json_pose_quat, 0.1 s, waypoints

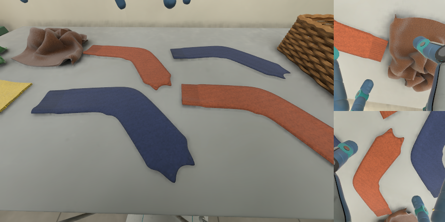R 435 75 180, 0 0 -100, -40 92 0, 105, tips 0 -59 123, 96 0 109, 0 59 123, -96 0 109. L 523 382 171, -1 0 -100, -91 41 1, 78, tips 0 48 124, 93 0 111, 0 -43 123, -93 0 111. Base. Head 9 52. Camera 152 11 222, 61 9 -78, 15 -99 0
{"right": {"position": [0.435, 0.075, 0.180], "rotation": [0.001, -0.203, 0.979, -0.001], "gripper": 0.105, "thumb": [0.000, -0.059, 0.123], "index": [0.096, 0.000, 0.109], "middle": [0.000, 0.059, 0.123], "ring": [-0.096, 0.000, 0.109]}, "left": {"position": [0.523, 0.382, 0.171], "rotation": [0.002, 0.544, -0.839, -0.004], "gripper": 0.078, "thumb": [0.000, 0.048, 0.124], "index": [0.093, 0.000, 0.111], "middle": [0.000, -0.043, 0.123], "ring": [-0.093, 0.000, 0.111]}, "base": [0.000, 0.000, 0.000], "head": [0.150, 0.901]}

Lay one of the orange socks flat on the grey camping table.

{"right": {"position": [0.437, 0.077, 0.168], "rotation": [-0.001, -0.214, 0.977, -0.001], "gripper": 0.098, "thumb": [0.000, -0.057, 0.123], "index": [0.097, 0.000, 0.109], "middle": [0.000, 0.057, 0.123], "ring": [-0.097, 0.000, 0.109]}, "left": {"position": [0.533, 0.380, 0.159], "rotation": [0.002, 0.476, -0.879, -0.004], "gripper": 0.077, "thumb": [0.000, 0.046, 0.123], "index": [0.096, 0.000, 0.108], "middle": [0.000, -0.044, 0.123], "ring": [-0.096, 0.000, 0.108]}, "head": [0.151, 0.900]}
